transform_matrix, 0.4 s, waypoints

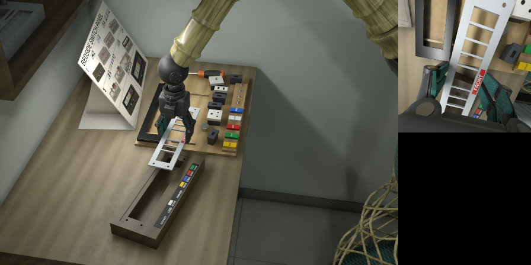R 696 -450 871, 0 0 -100, -79 61 0, 74. Base. Camera 1051 650 1868, -28 -70 -65, -93 36 0
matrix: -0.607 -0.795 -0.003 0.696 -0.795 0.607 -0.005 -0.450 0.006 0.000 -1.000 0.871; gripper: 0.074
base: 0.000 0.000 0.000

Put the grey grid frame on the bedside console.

matrix: -0.677 -0.736 -0.002 0.780 -0.736 0.677 0.001 -0.337 0.001 0.002 -1.000 0.872; gripper: 0.064
base: 0.000 0.000 0.001
